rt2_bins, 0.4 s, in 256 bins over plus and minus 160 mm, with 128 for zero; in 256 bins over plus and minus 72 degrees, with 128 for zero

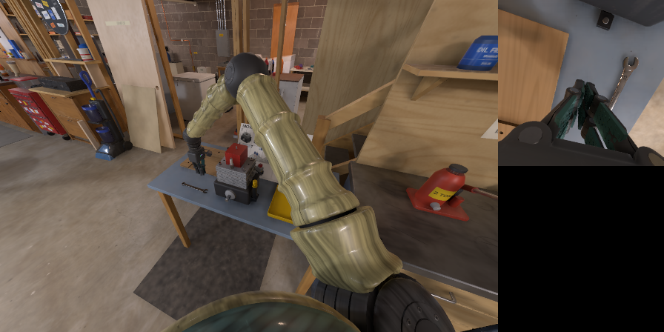R 901 -202 65, 0 0 -100, -60 80 0, 3. Base. Head -32 38. Camera 125 -45 681, 67 -42 -62, -53 -85 0

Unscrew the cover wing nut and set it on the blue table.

0 130 129 110 128 129 127 255 128 128 128 128 128
